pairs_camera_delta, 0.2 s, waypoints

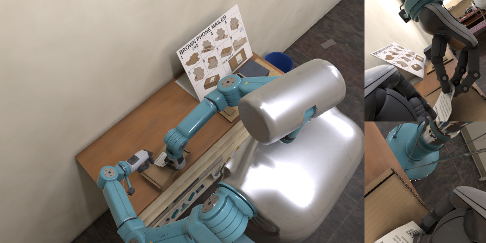R -62 168 1187, -57 17 80, 61 74 28, 0, tips 15 42 124, 22 51 125, 4 54 124. L -129 173 1179, 39 27 88, -50 87 -4, 0, tips 21 -44 80, 17 -48 125, 7 -43 74. Base. Camera 1223, -6 -47 -88

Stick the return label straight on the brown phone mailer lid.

R: position x=+4 y=+6 z=+7 thumb thumb_x=+3 thumb_y=+13 thumb_z=-5 index index_x=-1 index_y=-11 index_z=-5 middle middle_x=+0 middle_y=-4 middle_z=-2 | L: position x=+14 y=-14 z=+12 rotation rx=+0.1 ry=+0.0 rz=-0.1 thumb thumb_x=+0 thumb_y=+0 thumb_z=+1 index index_x=+0 index_y=+0 index_z=+0 middle middle_x=+0 middle_y=+0 middle_z=+0 | base forward=+0 left=+0 turn_left=+0.0
